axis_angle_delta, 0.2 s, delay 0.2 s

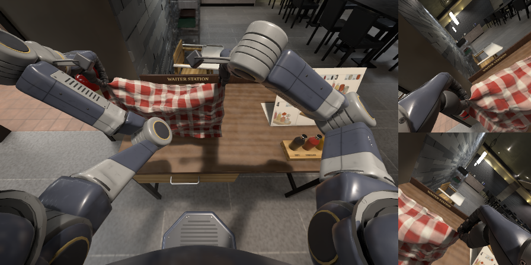R 513 -79 1172, 29 0 -96, 96 -1 29, 0, tips 14 39 124, 24 47 125, 6 48 124, -10 43 56, -22 42 51. L 512 308 1168, 29 0 -96, -96 1 -29, 0, tips 11 -39 124, 18 -50 125, 5 -51 125, -10 -43 56, -22 -42 51. Base. Head 0 54. Camera 107 0 1452, 58 0 -81, 0 -100 0

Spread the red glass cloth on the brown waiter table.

right position: 0.0 0.0 0.0; thumb: 0.4 3.1 -1.5; index: -0.6 -1.4 -0.7; middle: -0.1 -1.3 -0.8; ring: 0.0 0.0 0.0; little: 0.0 0.0 0.0
left position: 0.0 0.0 0.0; rotation: 0.04 -0.03 1.00 0.1; thumb: 0.7 -3.2 -1.5; index: 0.2 1.4 -0.6; middle: -0.1 1.5 -0.8; ring: 0.0 0.0 0.0; little: 0.1 0.1 0.0
base: 0.0 0.0 0.0
